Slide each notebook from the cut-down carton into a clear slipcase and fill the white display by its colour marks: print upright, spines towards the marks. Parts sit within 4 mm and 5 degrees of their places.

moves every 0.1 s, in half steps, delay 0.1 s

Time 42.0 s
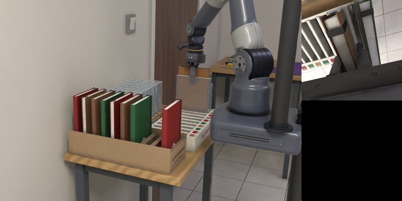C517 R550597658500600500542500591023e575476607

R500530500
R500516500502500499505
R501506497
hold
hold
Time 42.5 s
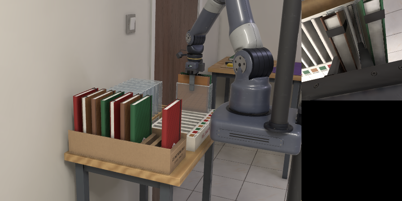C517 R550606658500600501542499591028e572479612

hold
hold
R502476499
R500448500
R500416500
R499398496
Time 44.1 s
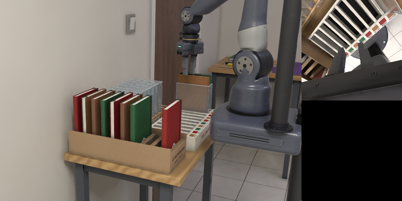C517 R539580619500600501583499556028e589469576

R468506380498548501500
R466506380498550501500
R468504384498548501500
R466504380498548501500
R466506380498548501500
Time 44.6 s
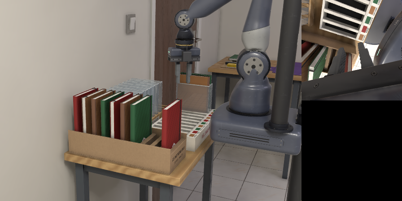C517 R530582587501600501599499514028e593469574

R466506380498550501500
R468504384496548501500
R468504386497546503500
R474504407498538501500
R483504436498526501500
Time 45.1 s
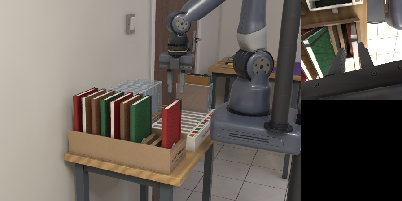C517 R521583555500600501595500470028e583469572

R490502467498514501500
R496500489
hold
hold
hold
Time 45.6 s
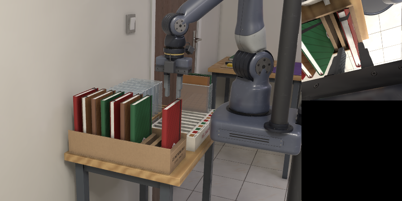C517 R518583546500600501591500458028e578470569

hold
R501500504
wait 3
R501516502
R501534502
R501548502
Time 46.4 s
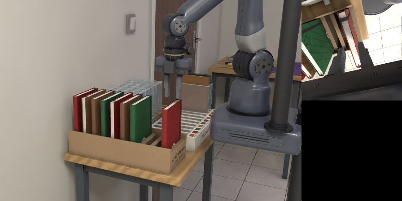C517 R518585547500600501591500458028e577470569

R501552502
R501540502
R501526502500500500484
hold
hold
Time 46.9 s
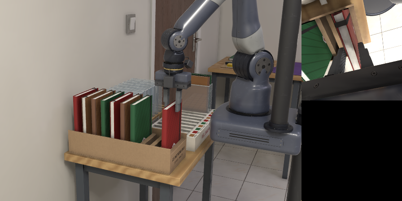C517 R518596547500600501591500458024e568472566

hold
R500496500
R500482500499500503495
R501460502
R503434501500500500500
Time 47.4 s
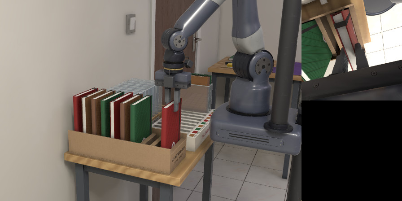C517 R518594547500600500591501458017e569472566

R502412499
R500392500
R501382502
R502376506
R504376511
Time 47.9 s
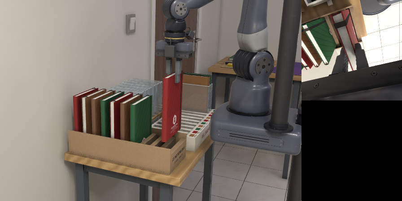C517 R518567547500600501591500458017e586469573

R508382521
R509390529
R506416540500494500500
R498446552500486500500
R488474577500474500500
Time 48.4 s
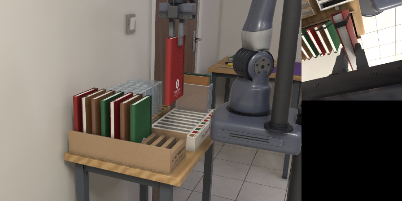C517 R520540554500600501592500461017e600469577

R480492601501464502500
R476498618501456502500
R475500622500454500500
R474500620500456500500
R473498623502454499500
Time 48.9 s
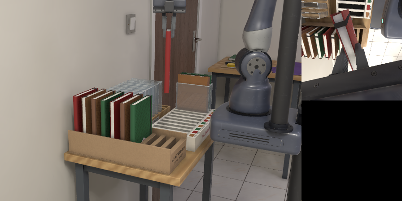C517 R515538583500600500600500497017e599469574

R475498622503454501500
R474500625503454501500
R474500625502454499500
R472500621502456499500
R473498623500454500500
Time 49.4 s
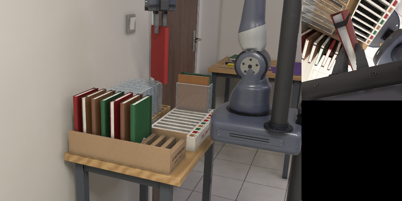C517 R508538616500600500592500538017e585469577

R474498620500454500500
R475500622503456501500
R473500623503456501500
R476504618500456500500
R475512616500456500500
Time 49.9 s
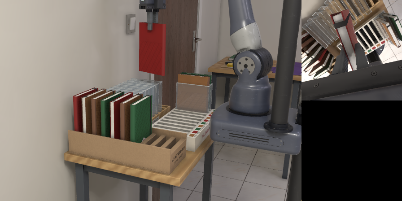C517 R502538649500600500569500573017e568473592

R479526599502462499500
R483536587503468501500
R489538564501476502500
R493532545500484500500
R496516523502492499500
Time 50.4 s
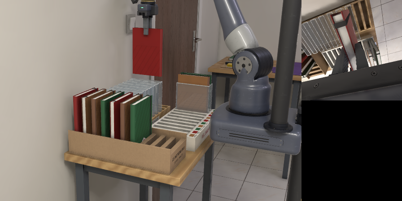C517 R497547672500600500544500590017e556483610

R500504506
hold
hold
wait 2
R501496497
R502494495
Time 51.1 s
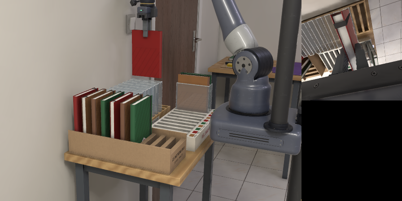C517 R497548674500600501542499591017e555485612

hold
hold
hold
R500510500
R498522501
R500522500
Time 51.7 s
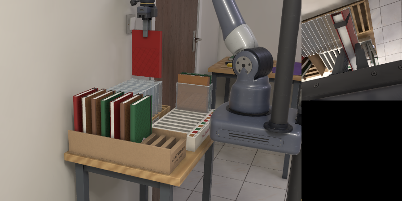C517 R497549674500600501542499591017e555485612

R502520499
R504532499
R502550499
R502568499
R502580499
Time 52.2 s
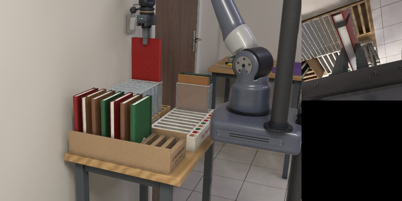C517 R496559674500600501542499591017e554486613

R504588499
R504586499
R504586499
R502582499
R502568499
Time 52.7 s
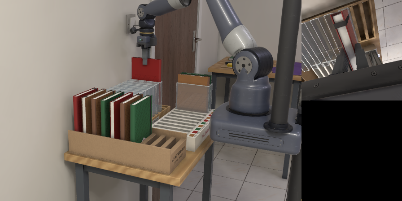C517 R497583674500600501542499591017e550490617

R504550499
R504530499
R502516499500500500514
R502506499
hold
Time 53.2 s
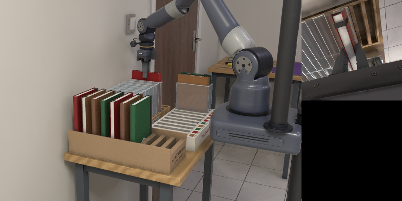C517 R497596674500600501542499591022e547494620

hold
hold
hold
hold
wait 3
R501510497
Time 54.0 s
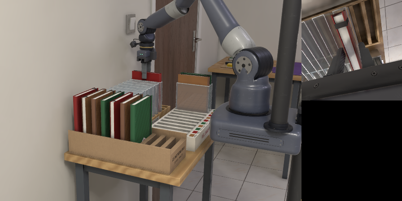C517 R497596674500600501542499591031e547494620

R503524497
R503534497
R502536499
R502530499
R502520499500500500490
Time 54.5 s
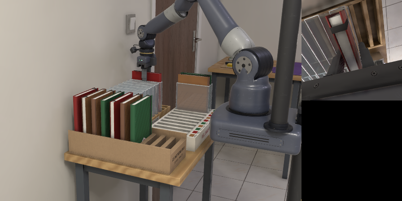C517 R497604674500600501542499591031e545497622

R502510499
hold
hold
R500496500
R502482499500500500497
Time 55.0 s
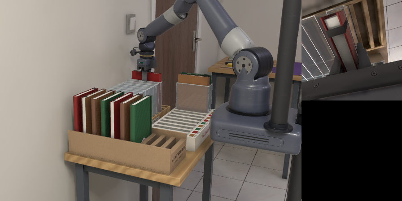C517 R497606674501600500542499591023e544498623

R502460499
R504430499501500502500
R509410495
R529424485
R554450473
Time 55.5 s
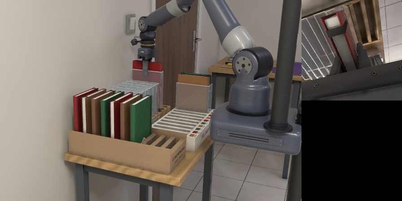C517 R498591673500600500542500591023e548493619

R583478460
R605492450
R614500445
R618500443
R616500444
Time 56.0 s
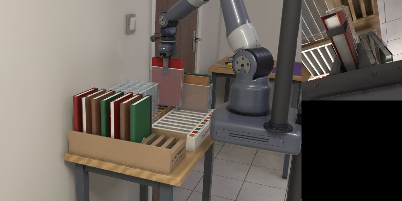C517 R523588661500600501542500591023e563480608

R610500446
R588500457
R562498471
R531498486
hold
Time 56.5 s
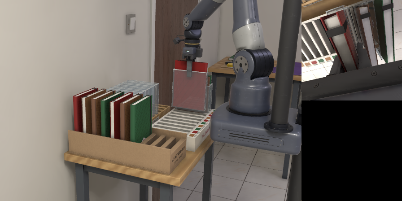C517 R546588650500600501542500591023e578472596

hold
hold
hold
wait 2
R499498503
hold
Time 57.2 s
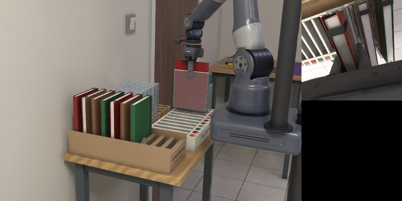C517 R546588649500600500542500591023e578472596

hold
hold
R501508497
R503520497
R501522497
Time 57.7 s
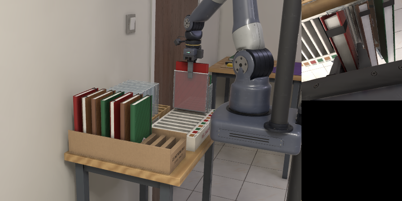C517 R546590649500600500542500591023e578472597

R502518499
R500526500
R500536500
R500542500
R500542500
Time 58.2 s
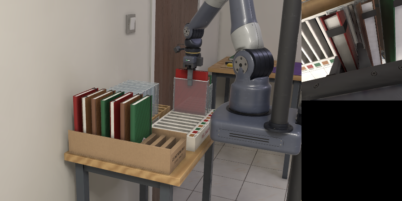C517 R546599650500600500542500591023e574475602

R500530500
R500518500500500500505
R502506499
hold
hold
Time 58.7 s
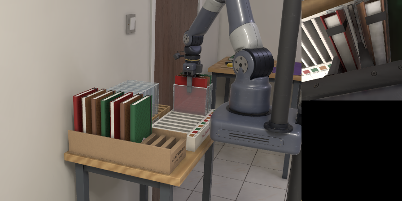C517 R546606650500600501542500591028e571477608

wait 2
R499474498
R499446498
R500412500
R499396496
R490406485500508500500
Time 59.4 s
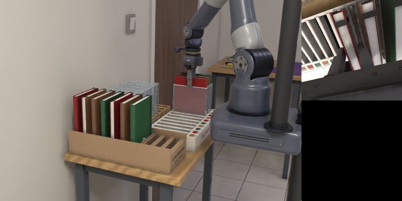C517 R546595649500600500542500591028e575474600

R479432465500518500500
R458464439498532501500
R441492415498542501500
R430504402497550499500
R428506397498554501500
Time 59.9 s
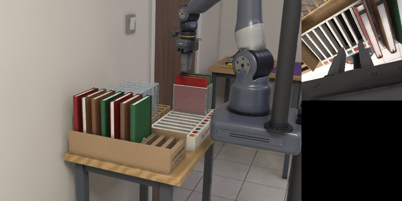C517 R537579637500600501561500579028e581470585

R426506393498556501500
R429506396498554501500
R427506395498554501500
R428506397499554503500
R428506397499554503500
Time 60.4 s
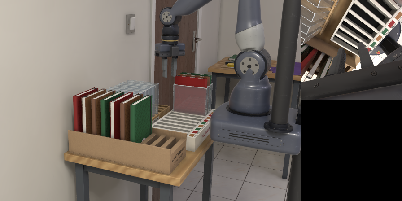C517 R517581609501600501592499540028e577470581

R428506397498554501500
R426506397498554501500
R426506397498554501500
R425506396498554501500
R428506399499552503500
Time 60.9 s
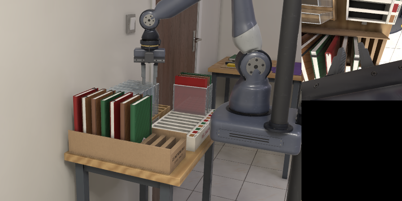C517 R497582581501600501600500490028e565473576

R442504419499542503500
R461502446498528501500
R479502473498514501500
hold
hold
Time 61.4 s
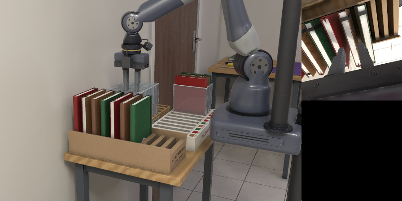C517 R483583562500600501591500459028e553477570

hold
hold
hold
R503498503
hold
hold
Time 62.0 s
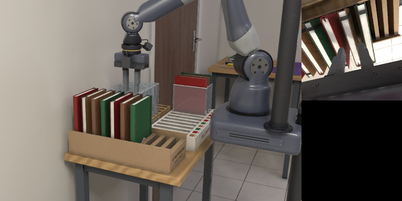C517 R484583563500600500591500459028e553477570

hold
R503518501
R503536503
R503548503
R501550502
R501542502
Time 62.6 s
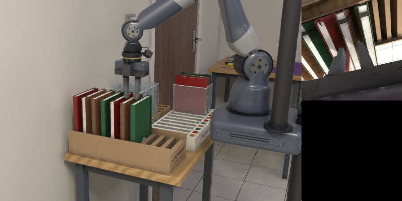C517 R484591563500600500591500459028e550478570

R503526501500502500484
hold
R501500502501500502500
R501498502
R501496502
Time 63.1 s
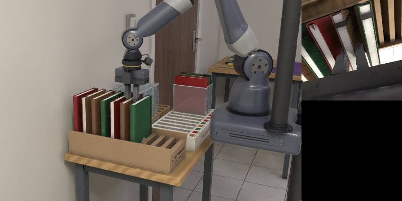C517 R484597563500600501591500458017e546481569

R500480500500500500495
R500460500
R503434501
R503412501
R503392501
R503380501
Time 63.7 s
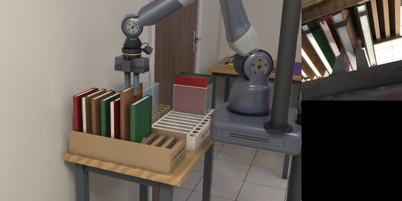C517 R484584563500600501591500458017e553477570

R504376505
R504374511
R510380520
R513392529499498503500
R510418539501492502500
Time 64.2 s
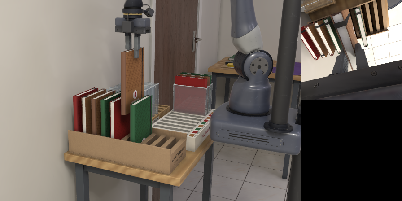C517 R485551565500600501591500458017e567472572

R509444552500484500500
R508472578500468500500
R507490604500452500500
R509498621500444500500
R507500623500442500500
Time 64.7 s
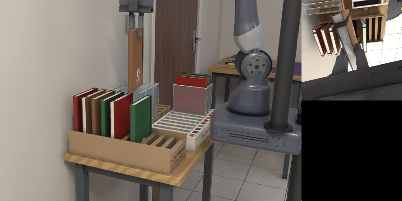C517 R487538583500600500598500480017e572471576

R508498625502442499500
R507498623502442499500
R507498621501442502500
R507498621501442502500
R507498623502442499500
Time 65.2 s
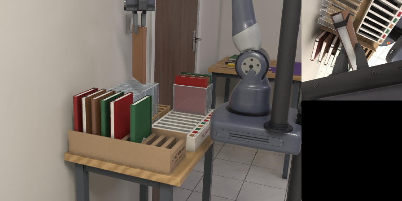C517 R489538616500600500594500534017e568472584

R508498625502442499500
R508502619502444499500
R509510616500446500500
R506524602500452500500
R506534585503460501500
